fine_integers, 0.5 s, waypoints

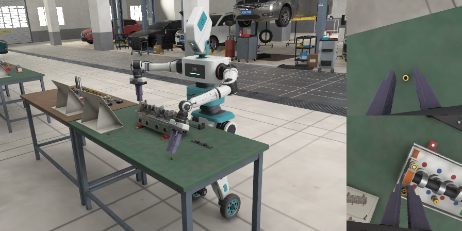R 437 -291 195, 0 0 -100, -24 97 0, 12. L 677 340 56, 42 -5 -91, -12 -99 0, 35. Base. Camera 1668 1564 763, -61 -73 -30, -76 65 -5
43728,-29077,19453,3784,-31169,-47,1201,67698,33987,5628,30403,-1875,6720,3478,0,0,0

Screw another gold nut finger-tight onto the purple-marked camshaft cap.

43768,-29043,18315,3806,-31192,-60,0,67731,33992,5648,30369,-1871,6749,3478,1,-14,-2
